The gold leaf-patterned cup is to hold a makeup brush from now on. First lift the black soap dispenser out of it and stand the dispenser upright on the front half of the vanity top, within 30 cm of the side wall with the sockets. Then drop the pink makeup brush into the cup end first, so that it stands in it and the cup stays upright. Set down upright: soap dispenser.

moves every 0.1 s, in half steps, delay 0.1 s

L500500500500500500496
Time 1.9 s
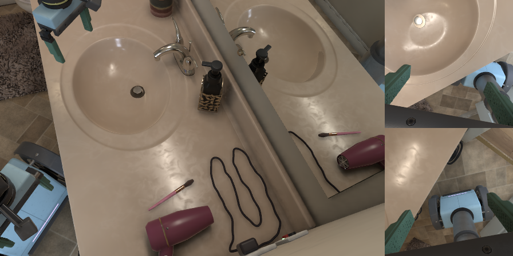C562 R427655280500600500460500408110e375608228 L434640382500600500460499408110e393583444

R491500489 L501518502500498494500
R475500474 L505544503500494487495
R465500462 L513558502499492480500
R463500456 L521558500498492476500e492556515
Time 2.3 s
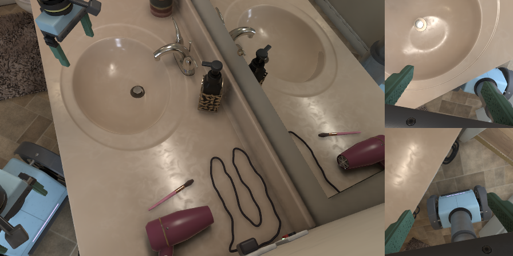C562 R424655276500600500460500408110e373608225 L435646383506600499463502407102e392588446

R460500453 L526556499497492474496e491516505
R462500458 L537554500497490471500e494498502
R469500466 L552552503497488469496e500510503
R483500480 L568544503494488465500e504532502
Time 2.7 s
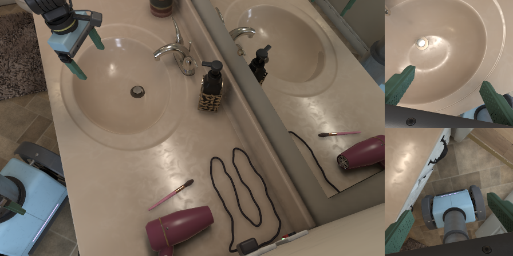C562 R416655267500600500460500408110e365609215 L442659382527596498470506405093e391595448

L579534504493490467500
L589522503493490467500
L596512505493488464496
L602502506493488464500
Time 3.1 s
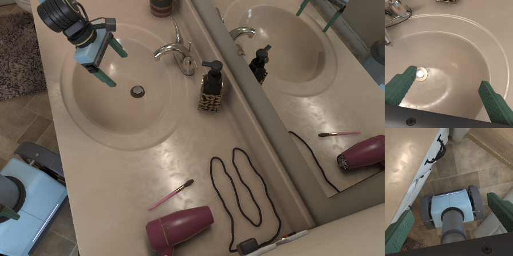C562 R414655265500600500460500408110e363609212 L460666382550586496480507402089e392606447

L607496506493488467500
L613492507493488467500
L613488507492490465496
L610488507493490467500
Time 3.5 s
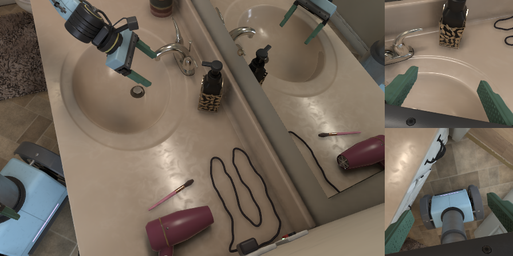C562 R414655265500600500460500408110e363609212 L485664383571570497490505401085e395626442

L607488509493490467500
L587490507492490472500
L565492506495492481500
L538494505498496488500
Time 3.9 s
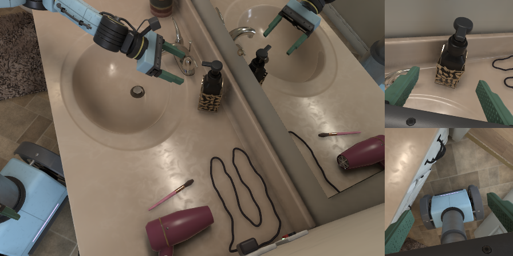C562 R414655265500600500460500408110e363609212 L506661383585553498498501400086e400639432

hold
hold
hold
hold
hold
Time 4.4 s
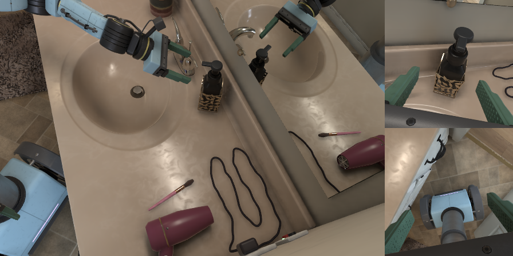C562 R414655265500600500460500408110e363609212 L509661384587550499499500400086e401641429

L519504497500500500492
L539508493500500500482
L553512489
L559514487498500501493
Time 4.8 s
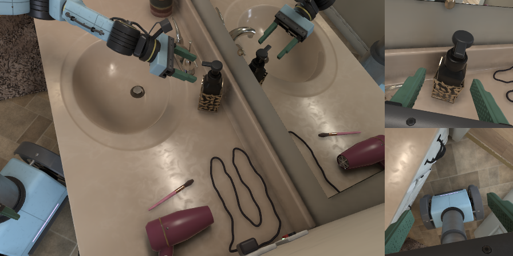C562 R414655265500600500460500408110e363609212 L513662383587550499499500400068e404642426

L555516490
L545518494500500500496
L534518497
L526514499
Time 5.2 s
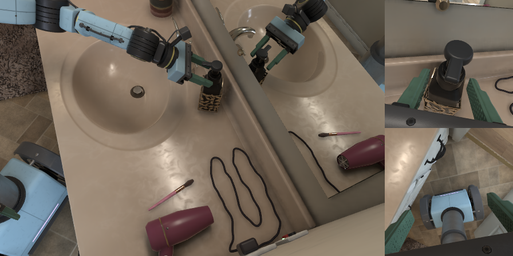C562 R414655265500600500460500408110e363609212 L525665380586550499499500400057e411644416

L513508500
hold
hold
L500500500500500500469
hold
